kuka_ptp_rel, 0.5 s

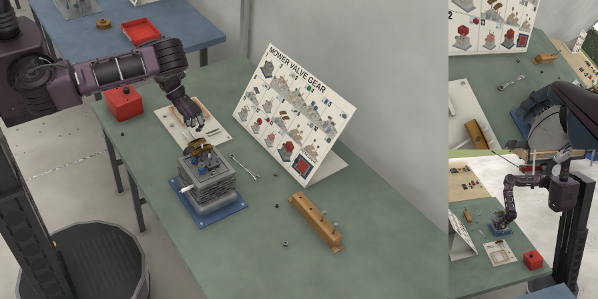R joints 98 13 -134 98 73 -80 156, 486 -111 112, 1 0 -100, 41 -91 0, 30, tips 12 18 105, 20 60 106, 5 61 105, -8 34 55, -18 32 50. Torso joints 734. Base. Camera 7 -1100 1080, 37 61 -70, 86 -51 1

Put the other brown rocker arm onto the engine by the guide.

PTP_REL {A1 -7.15, A2 -6.81, A3 -2.24, A4 -17.31, A5 12.78, A6 0.41, A7 7.55}
SET_torso({t1 1.2})
